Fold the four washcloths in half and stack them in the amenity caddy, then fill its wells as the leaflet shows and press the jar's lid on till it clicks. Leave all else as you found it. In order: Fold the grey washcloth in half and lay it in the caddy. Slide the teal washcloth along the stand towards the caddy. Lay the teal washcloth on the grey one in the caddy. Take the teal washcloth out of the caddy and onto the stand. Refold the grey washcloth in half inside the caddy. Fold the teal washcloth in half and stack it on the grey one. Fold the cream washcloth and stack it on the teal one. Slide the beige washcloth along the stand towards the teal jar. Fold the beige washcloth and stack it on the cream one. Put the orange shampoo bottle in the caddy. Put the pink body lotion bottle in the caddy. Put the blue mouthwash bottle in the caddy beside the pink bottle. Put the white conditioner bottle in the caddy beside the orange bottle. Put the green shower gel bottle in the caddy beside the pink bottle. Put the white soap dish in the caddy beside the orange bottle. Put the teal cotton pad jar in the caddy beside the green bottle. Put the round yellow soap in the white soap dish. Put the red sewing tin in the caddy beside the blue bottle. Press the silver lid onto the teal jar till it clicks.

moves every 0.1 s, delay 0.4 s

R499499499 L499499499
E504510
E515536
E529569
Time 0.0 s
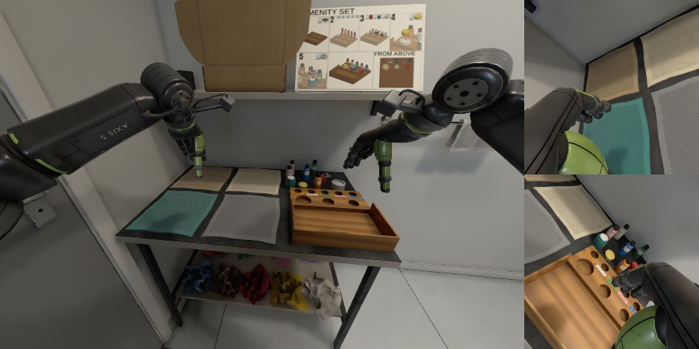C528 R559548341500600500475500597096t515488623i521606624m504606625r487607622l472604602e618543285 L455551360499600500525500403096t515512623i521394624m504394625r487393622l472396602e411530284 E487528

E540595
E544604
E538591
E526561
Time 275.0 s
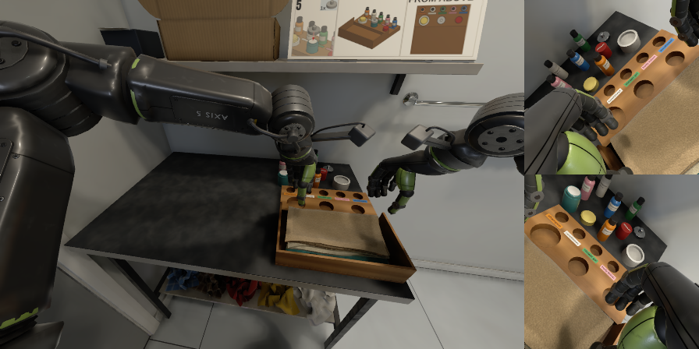C535 R569570324493599486490514599047t515516624i521578625m504578625r487578622l472580609e626549259 L524570330504599484463486408046t515484624i521423625m504422625r487422622l472420609e437506301 E508535

B501500531
B501500547
B501500558
B501500565
B501500569
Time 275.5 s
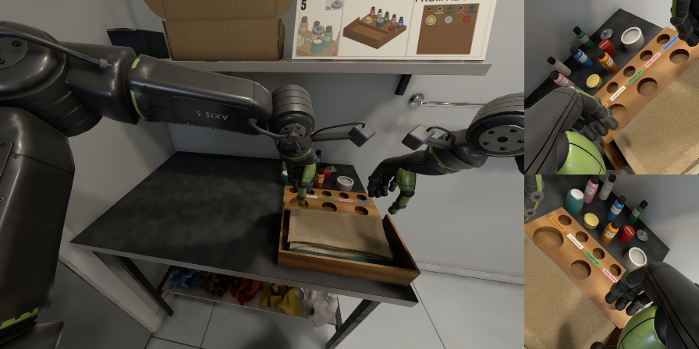C535 R569570324492599486490514599047t515516624i521578625m504578625r487578622l472580609e626549259 L524570330504599484463486408046t515484624i521423625m504422625r487422622l472420609e437506302 E508535

B501500567
B501500561
B501500550
B501500538
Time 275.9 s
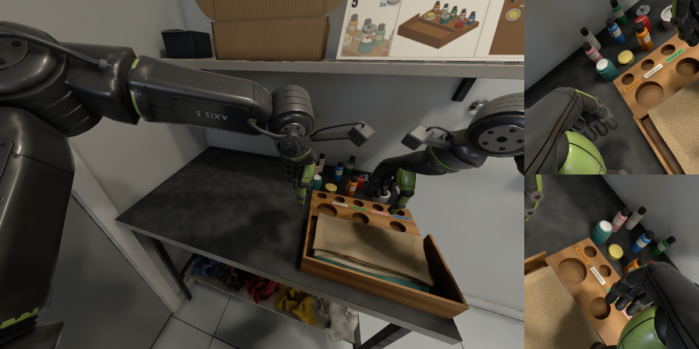C535 R569570324493599485490514599047t515516624i521578625m504578625r487578622l472580609e626549259 L524570330504599484463486408046t515484624i521423625m504422625r487422622l472420609e437506301 E508535

B500500521
hold
hold
hold
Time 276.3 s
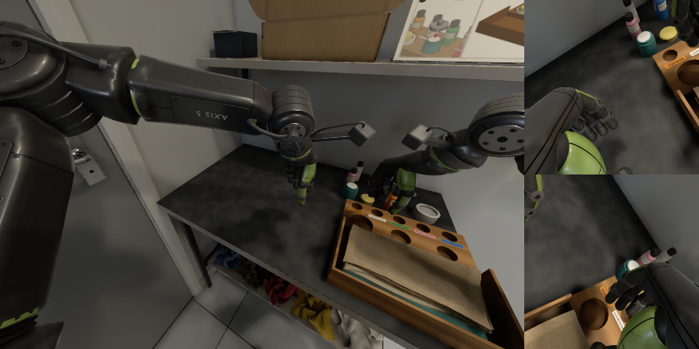C535 R569570323493599485490514599047t515516624i521578625m504578625r487578622l472580609e626549258 L524570330504599484463486408046t515484624i521423625m504422625r487422622l472420609e437506301 E508535

hold
hold
E493500
E471500
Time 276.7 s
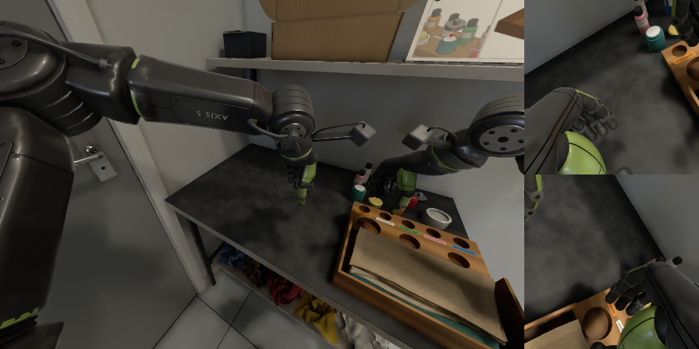C535 R569570323493599486490514599047t515516624i521578625m504578625r488578622l472580609e626549259 L524570330504599484463486408046t515484624i521423625m504422625r487422622l472420609e437506301 E508535

E439500
E407500
E386500
E382500
E396500
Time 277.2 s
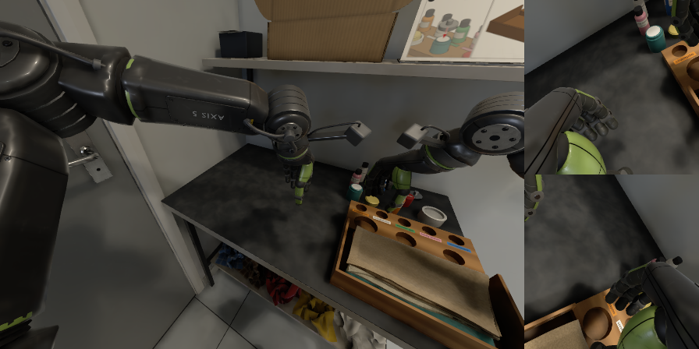C535 R562570328494599485484514598047t515516624i521578625m504578625r487578622l472580609e624549266 L518570331505599484469486406046t515484624i521423625m504422625r487422622l472420609e433506297 E504535

E428500
hold
hold
hold
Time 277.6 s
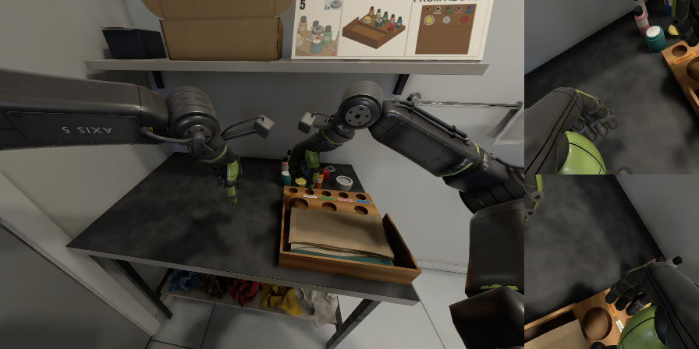C535 R510570345501599484442514580047t515516624i521578625m504578625r488578622l472580609e593549318 L469570328511599488514486402046t515484624i521423625m504422625r487422622l472420609e408506260 E478535

hold
hold
hold
hold
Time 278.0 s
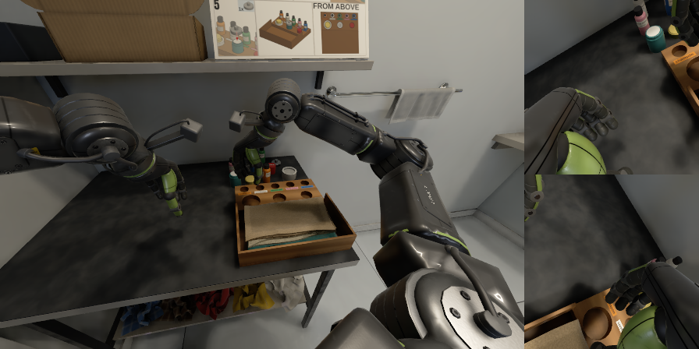C535 R488570345504599484428514568047t515516624i521578625m504578625r488578622l472580609e574549334 L451570321514599490532486406046t515484624i521423625m504422625r487422622l472420609e404506242 E467535

Rt500499501i500501501
Rt500493502i501509502m500505501r500493498l501498500
Rt500483501i501517501m501515501r501473484l503482497
Rt500478500i502524499m502523501r502464464l506464481
Rt500479497i502517498m502523499r502472450l506462460
Rr502488461l504478456
Ri501504499m501507499l502494473
Rl500500491
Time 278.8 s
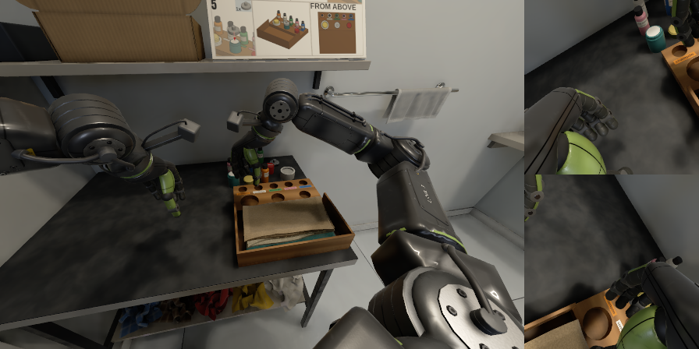C535 R488570345504599484428514568068t515505626i522590627m504587626r488560613l474569608e574549334 L451570321514599490533486407046t515484624i521423625m504422625r487422622l472420609e404506242 E467535

Rt500499500r500500498l501500498
Rl500500498
hold
R501499500t500515502i500491501m500491500l500501498
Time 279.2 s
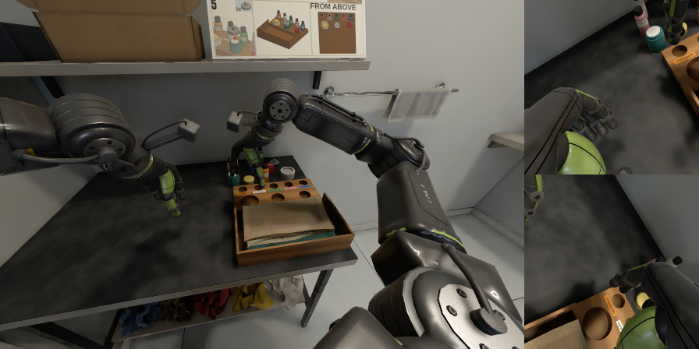C535 R488570345504599484428514568096t515488623i524605625m506606625r490540567l479538563e574549334 L451570321514599490533486407046t515484624i521423625m504422625r487422622l472420609e404506242 E467535

R503500504501502500500t500512502i500488501m500488500l500501498
R506501509501503500500t500513501i500487501m500488500
R508502513502504500500t500510500i500489500m500488500
R509502516502505500500t500509500i500489500m500488500
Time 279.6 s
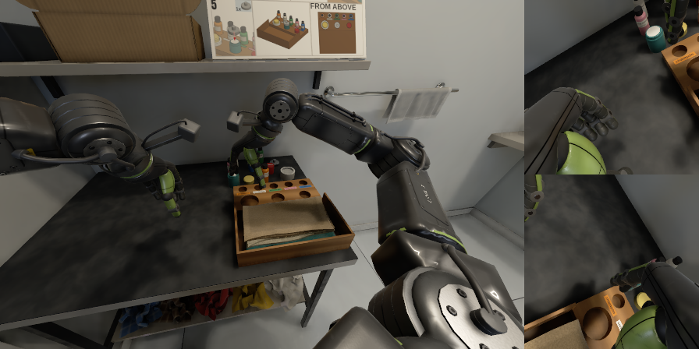C535 R488570345504599484428514568096t515490624i524603625m506605625r490540566l479538561e574549334 L451570321514599490533486407046t515484624i521423625m504422625r487422622l472420609e404506242 E467535

R509502517502506500500t500510500i500490500m500488500
R508502517502506500500t500509500i500490500m500488500
R507503517502506500500t500508500i500488500m500488500
R507503518503506500500t500509500i500495500m500495500
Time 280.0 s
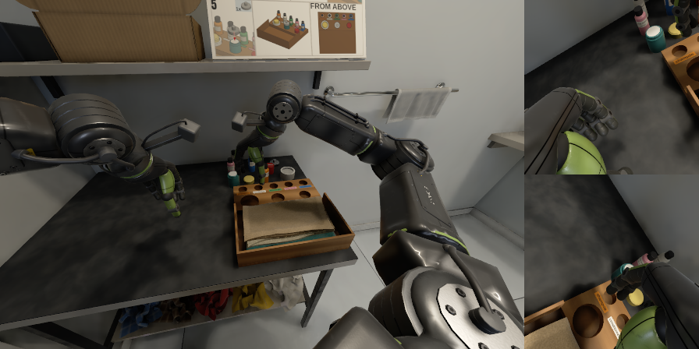C535 R491571351503599486432512572066t515506625i524587626m506588625r490540566l479539560e576550333 L451570321514599490533486407046t515484624i521423625m504422625r487422622l472420609e404506242 E467535

R507503517503505500500t500508500i500494500m500495500
R507503517502505500500t500504499i499496499m500496499
R507503517502506500500i500497500m500497500
R506503517503506500500t500501500m500499500
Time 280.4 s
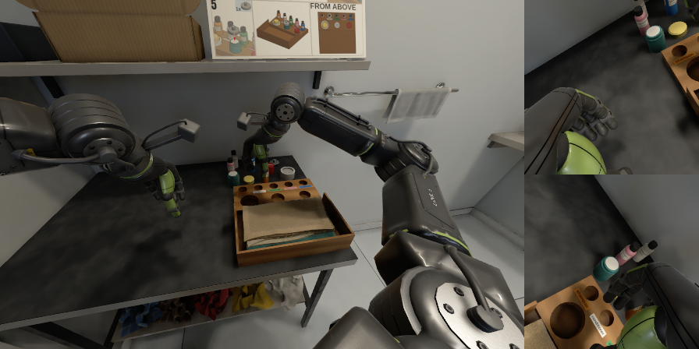C535 R494572359502599489438510578043t515516625i524574626m506574625r490540566l479539560e578551332 L451570321514599490533486407046t515484624i521423625m504422625r487422622l472420609e404506242 E467535

R505503518503506500500t500501500
R504503518503506499500
R504503520503506499500
R504502521503506500500
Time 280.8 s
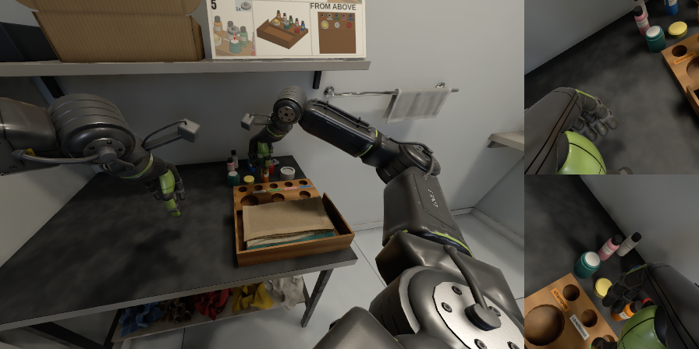C535 R497574368501600492445507583036t515521624i524571626m506572625r490540566l479539560e579552332 L450570321514599490533486407046t515484624i521423625m504422625r487422622l472420609e404506242 E467535

R503502521503506500500
R503502520503506500500
R502503519503506500500
R502504517503505500500
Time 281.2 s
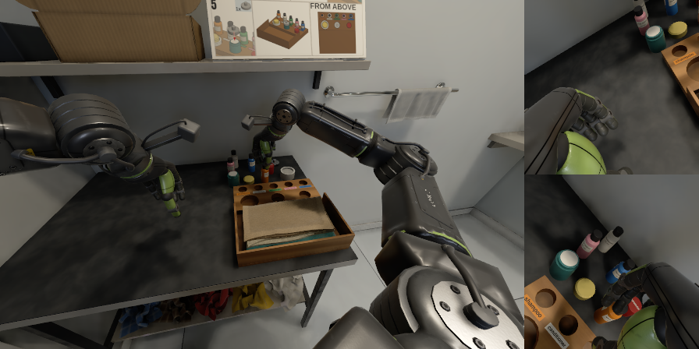C535 R499576377501600495453504588035t515522624i524571626m506572625r490540566l479539560e578553332 L450570321514599490533486407046t515484624i521423625m504422625r487422622l472420609e404506242 E467535

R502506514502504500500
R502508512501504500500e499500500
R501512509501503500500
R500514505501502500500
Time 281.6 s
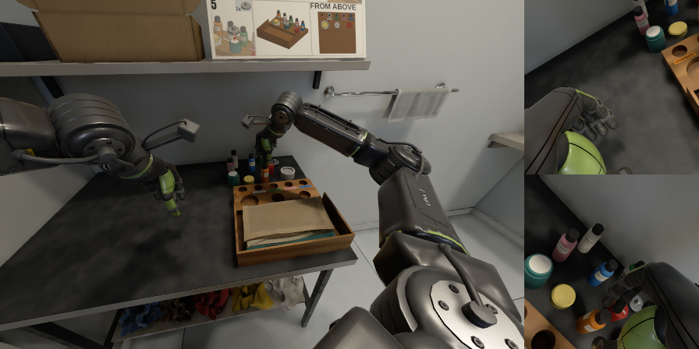C535 R500578386500600499461501592035t515522624i524571626m506572625r490540566l479539560e576553333 L450570321514599490533486407046t515484624i521423625m504422625r487422622l472420609e404506242 E467535

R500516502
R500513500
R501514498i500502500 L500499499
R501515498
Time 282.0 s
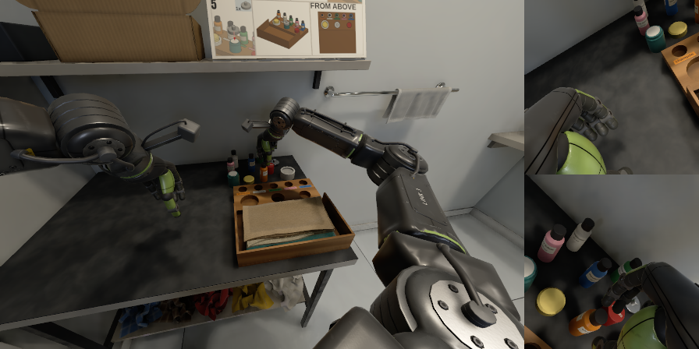C535 R500583391500600500465500594035t515522624i524571626m506572625r490540566l479539560e575554334 L451570321514599490533486407046t515484624i521423625m504422625r487422622l472420609e404506242 E467535

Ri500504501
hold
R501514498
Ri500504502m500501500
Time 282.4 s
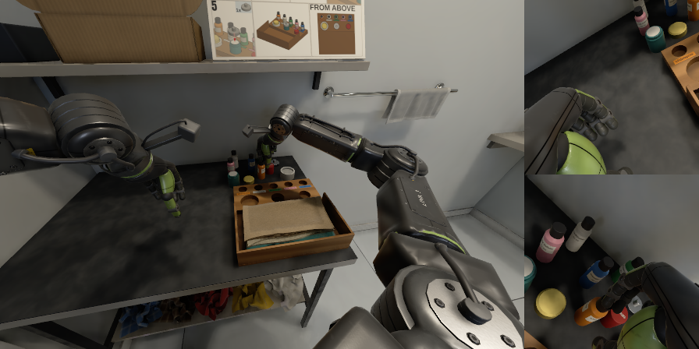C535 R500585392498600503465497594034t515522624i524570624m506571625r490540566l479539560e576556334 L451570321514599490533486406046t515484624i521423625m504422625r487422622l472420609e404506243 E467535

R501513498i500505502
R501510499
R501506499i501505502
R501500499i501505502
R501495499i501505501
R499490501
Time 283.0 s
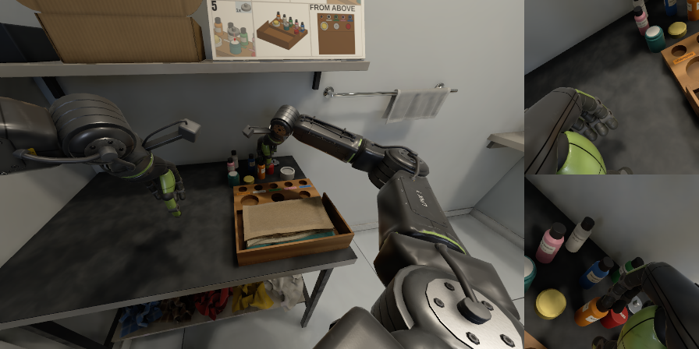C535 R500585392498600503465497594034t515522624i523570625m506572625r490540566l479539560e576556334 L451570321514599490533486406046t515484624i521423625m504422625r487422622l472420609e404506243 E467535

R496488504
R495491506i500498499
R494496507i499497499
R494499508
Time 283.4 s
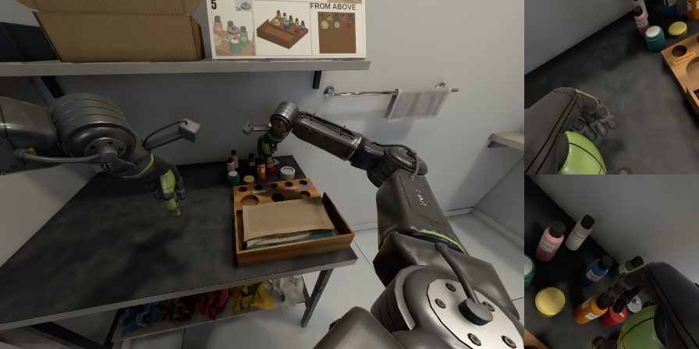C535 R500583391500600500465500594037t515522624i524575626m506572625r490540566l479539560e575554334 L451570321514599490533486407046t515484624i521423625m504422625r487422622l472420609e404506242 E467535

R495500508i500498500
R496500507i500499500
R497500504
hold
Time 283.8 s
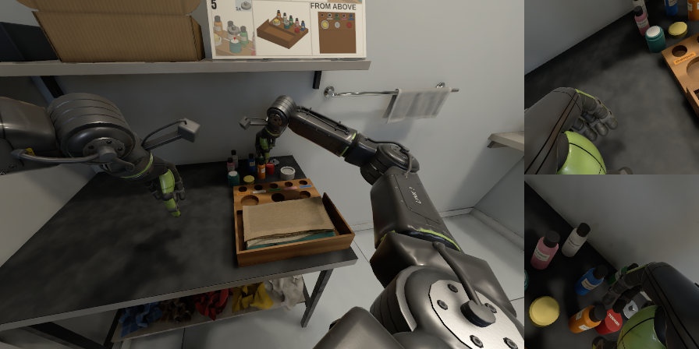C535 R498581395500600500465500594036t515522624i524573625m506572625r490540566l479539560e571554336 L451570321514599490533486407046t515484624i521423625m504422625r487422622l472420609e404506242 E467535

hold
hold
hold
R499501500
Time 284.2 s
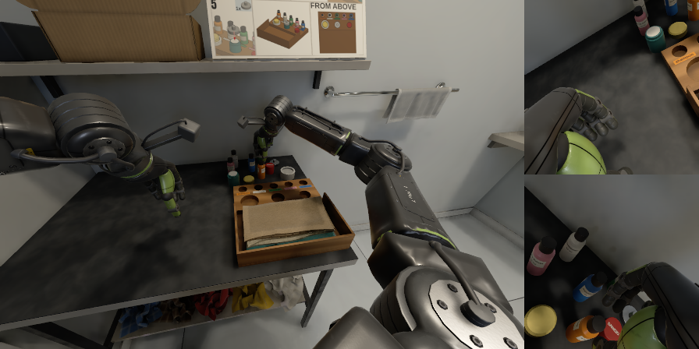C535 R497582397500600500465500594035t515522624i524572625m506572625r490540566l479539560e569554336 L451570321514599490533486407046t515484624i521423625m504422625r487422622l472420609e404506242 E467535

R499503500
R499506500
R499508500
R499509499
R500509499
R500506499
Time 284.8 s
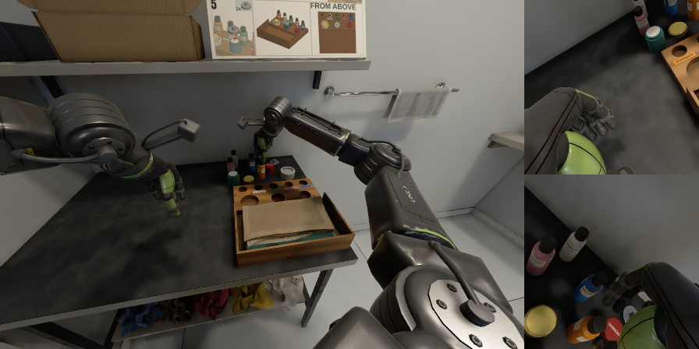C535 R497583398500600500465500594035t515522624i524572625m506572625r490540566l479539560e569555336 L451570321514599490533486407046t515484624i521423625m504422625r487422622l472420609e404506242 E467535

R500503499
hold
hold
R499499498t500504500i500495500m500495500
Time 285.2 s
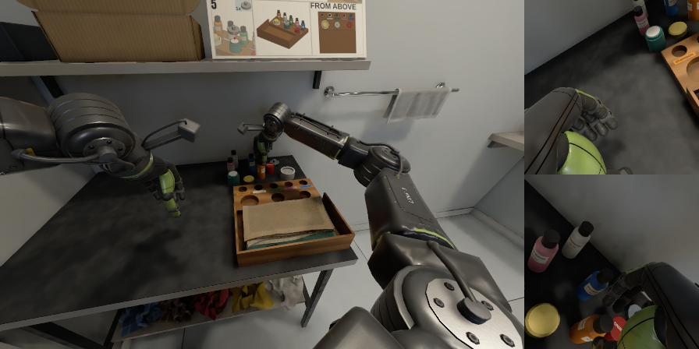C535 R497587398500600500465500594035t515522624i524572625m506572625r490540566l479539560e569556336 L451570321514599490533486407046t515484624i521423625m504422625r487422622l472420609e404506242 E467535

hold
Rt500504500i500495500
R500498499t500504500i500495500m500495500
Rt500504500i500495500m500495500
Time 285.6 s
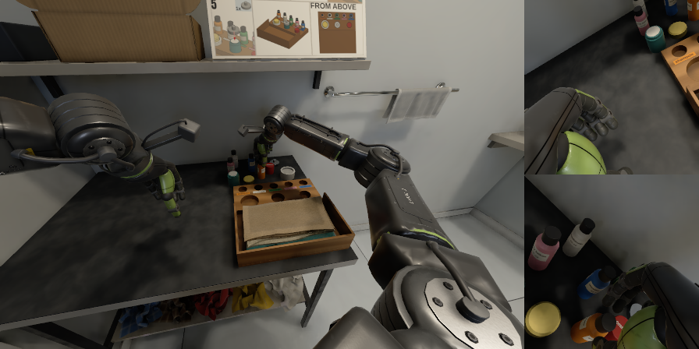C535 R496588398500600500465500594034t515522624i524571625m506572625r490540566l479539560e569557336 L451570321514599490533486407046t515484624i521423625m504422625r487422622l472420609e404506242 E467535

Rt500504500i500495500
Rt500504500i500495500m500495500
Rt500504500i500495500m500495500
Rt500499500i500497500m500495500
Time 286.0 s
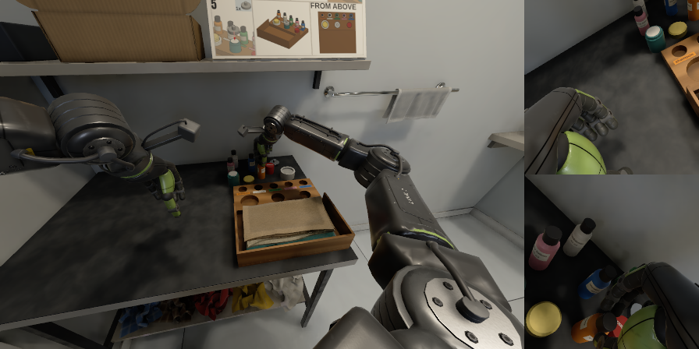C535 R496588398500600500465500594022t515528624i524564625m506565625r490540566l479539560e569557336 L451570321514599490533486407046t515484624i521423625m504422625r487422622l472420609e404506242 E467535

Rt500501500i500499500m500499500
Rt500508498i499497499m500498499r500501499l500500499
Rt501516496i499494498m500496498r500500497l500500497
Rt502519494i498491497m500493496l501500497
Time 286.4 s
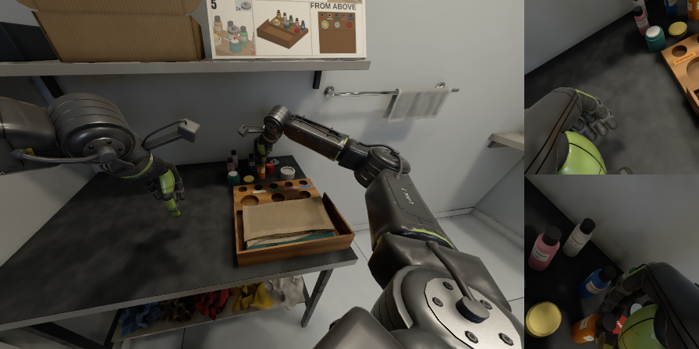C535 R496588398500600500465500594016t515529625i524560626m506560626r490540566l479539560e569556336 L451570321514599490533486407046t515484624i521423625m504422625r487422622l472420609e404506242 E467535

Rr500500497
Rt502517494i498490496m499491496r500500497l501501497
Rr500500497
Rr500500497
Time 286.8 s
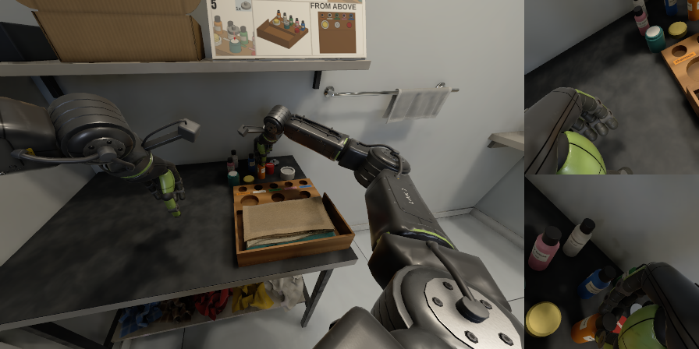C535 R496588398500600500465500594013t515531624i524560626m506560625r490540564l479539557e569556336 L451570321514599490533486407046t515484624i521423625m504422625r487422622l472420609e404506242 E467535

Ri499490497m500492497r500500497l500500498
hold
R500497499r500501498l500500498
R500492498501501500500
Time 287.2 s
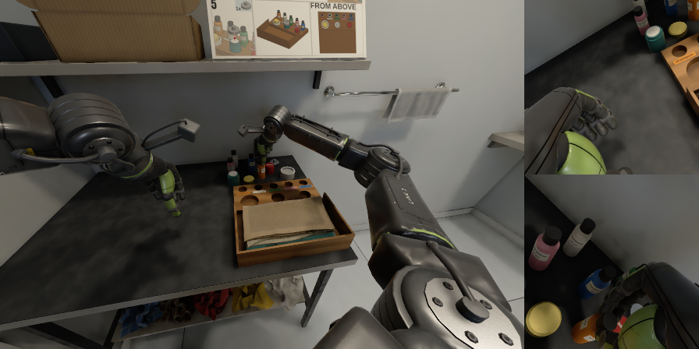C535 R496588398500600500465500594013t515532624i523559625m505559625r490540560l479540554e569557336 L451570321514599490533486407046t515484624i521423625m504422625r487422622l472420609e404506242 E467535

R500485497502501501500e502493500
R498479493t501517495r499501499l500501499e500491500
R495477489e499491500
R490483483
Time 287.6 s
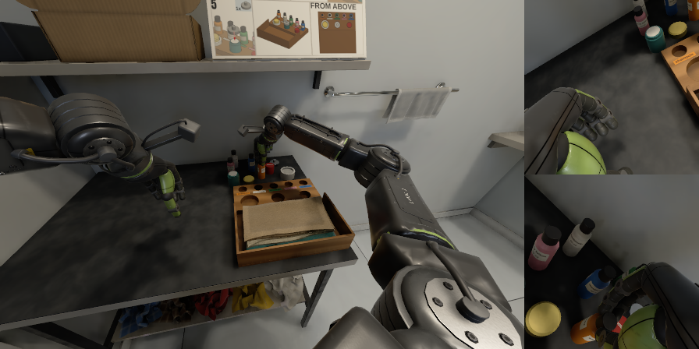C535 R497587398500600500465500594012t515532624i525559626m506560625r491541558l479540552e569556336 L451570321514599490533486407046t515484624i521423625m504422625r487422622l472420609e404506242 E467535

R486489479r500501499l500501499
R485494476
R485496475
R484498475
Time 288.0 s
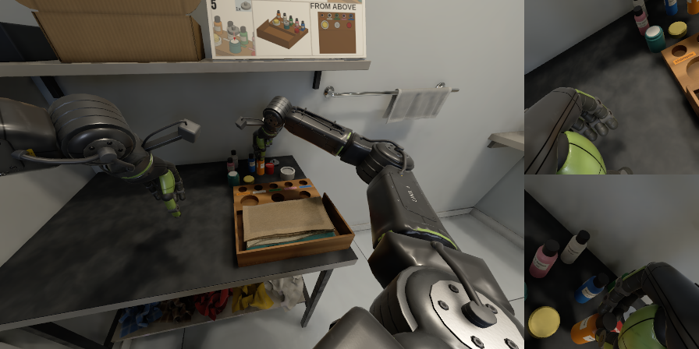C535 R495579394499600502466498594012t515532624i525559626m506560625r490541557l478541552e569553336 L451570321514599490533486407046t515484624i521423625m504422625r487422622l472420609e404506242 E467535

R483498475
R484498475
R485499476
R487501479
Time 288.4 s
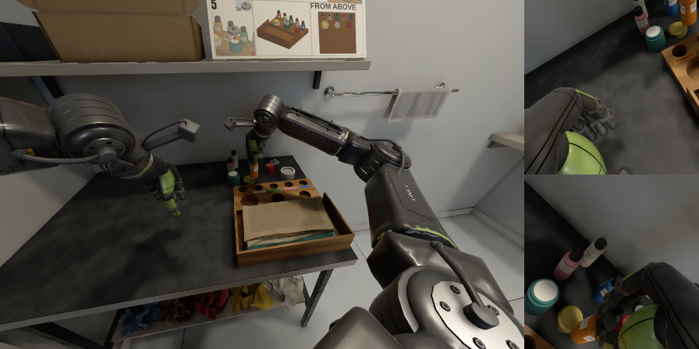C535 R488578384499600502466498594012t515532624i525559626m506560625r490542556l478542551e567552337 L451570321514599490533486407046t515484624i521423625m504422625r487422622l472420609e404506242 E467535

R489503482
R493504487
R495504491
R498502495e500499500
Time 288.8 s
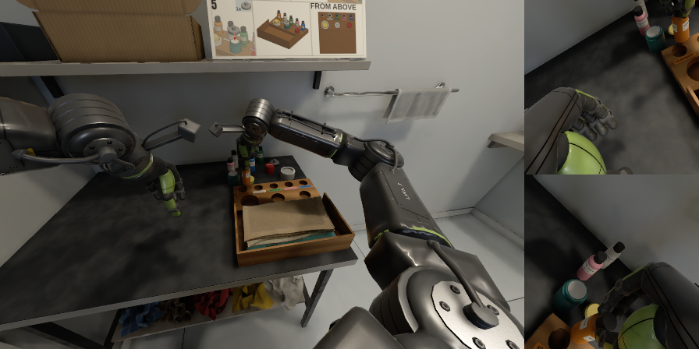C535 R482579374499600502466498594012t515532624i525559626m506560625r490542556l478542551e564553338 L451570321514599490533486407046t515484624i521423625m504422625r487422622l472420609e404506242 E467535

R499500497e501498500
R500499498500500501500e503499499
hold
R500499499
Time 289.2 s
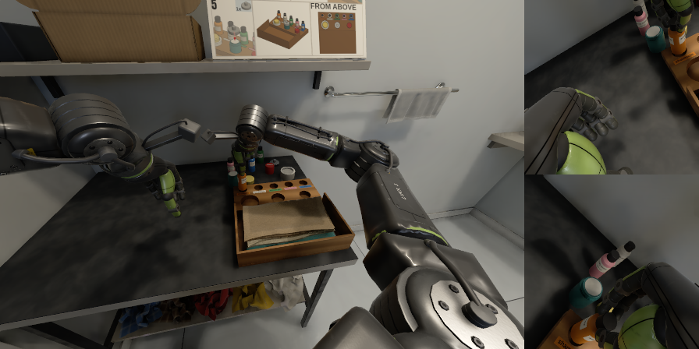C535 R480581370499600502466498594012t515532624i525559626m506560625r490542556l478542551e563553338 L451570321514599490533486407046t515484624i521423625m504422625r487422622l472420609e404506242 E467535

hold
R500499499
R501499500
R502500500
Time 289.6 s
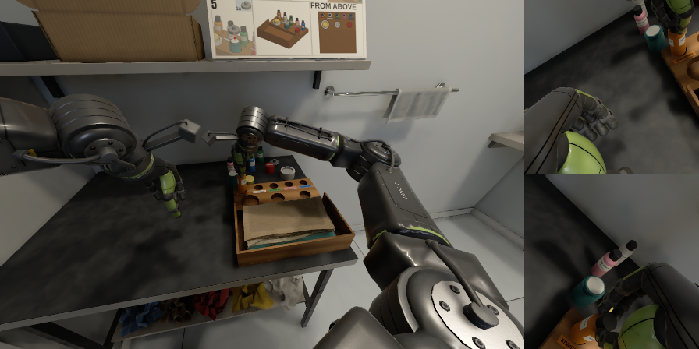C535 R480581370499600502466498594012t515532624i525559626m506560625r490542556l478542551e563553338 L451570321514599490533486406046t515484624i521423625m504422625r487422622l472420609e404506242 E467535

R501500499
R500501498
R499502499
R500502499
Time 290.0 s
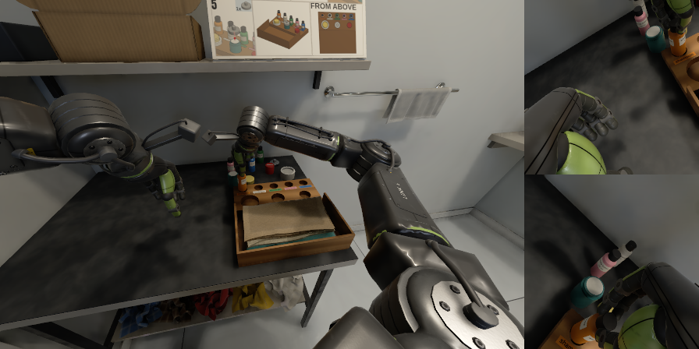C535 R481581370499600502466498594012t515532624i525559626m506560625r490542556l478542551e564553338 L451570321514599490533486407046t515484624i521423625m504422625r487422622l472420609e404506242 E467535

R500501499
Rt503517494i497490496r500501499
hold
R500499498
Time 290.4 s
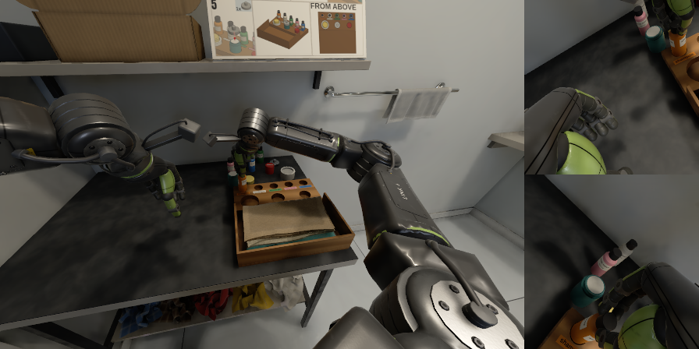C535 R480582370499600502466498594012t515532624i525559626m506560625r490542556l478542551e564553338 L451570321514599490533486407046t515484624i521423625m504422625r487422622l472420609e404506242 E467535

hold
R500499499
R500502499
R500505498
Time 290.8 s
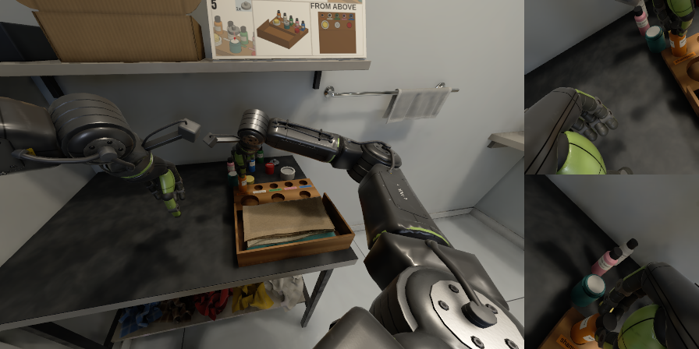C535 R481583370498600502466498594012t516531624i524559625m506559625r490543555l478542551e564553338 L451570321514599490533486407046t515484624i521423625m504422625r487422622l472420609e404506242 E467535

R500506498t501517495
R499505499
R499504499
R499503499
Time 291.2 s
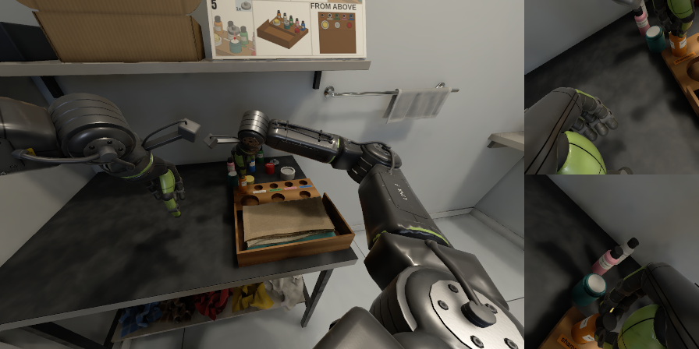C535 R481584370499600501466498594012t516532624i524559625m506559625r490543555l478542551e564554338 L451570321514599490533486407046t515484624i521423625m504422625r487422622l472420609e404506242 E467535

hold
hold
Rt500513496i499492497m500494497
Rt500504499i500497499m500498499
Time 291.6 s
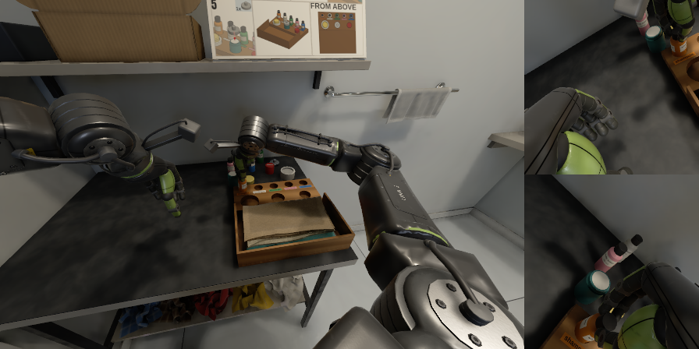C535 R480586370498600502466498594012t516531624i523559625m506559625r490543555l478542551e564555338 L451570321514599490533486407046t515484624i521423625m504422625r487422622l472420609e404506242 E467535

Rt500499500i500501500m500501500
Rt500497500i499503500m500503500
Rt500495500i500505500m500505500
R500500498t500489500i500513500m500513500r500498504l500498504
Rt499492500r500499503l500499503
Rt499496500i500507500m500507500r500498507l501498506
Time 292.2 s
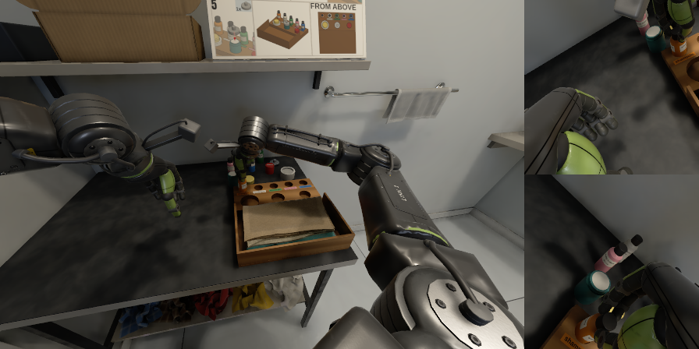C535 R480586371498600502466498594016t516529624i524561626m506560625r490543555l478542551e564555338 L451570321514599490533486407046t515484624i521423625m504422625r487422622l472420609e404506242 E467535

Rr500499504
Ri500499500l500500503
Rr500500502l500500502
Rr500500502l500500502
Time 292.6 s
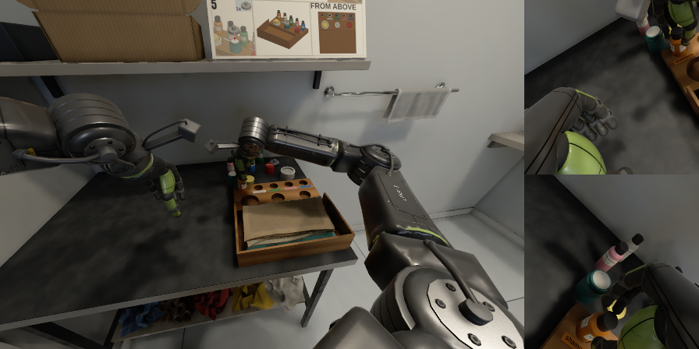C535 R481587370499600501466498594037t515521624i524573626m506572625r490541559l478540554e564555338 L451570321514599490533486407046t515484624i521423625m504422625r487422622l472420609e404506242 E467535

hold
Rr500500502
R500497499r500500502l500500501
R500490499499499499500
R499482500
R495482507499498499500
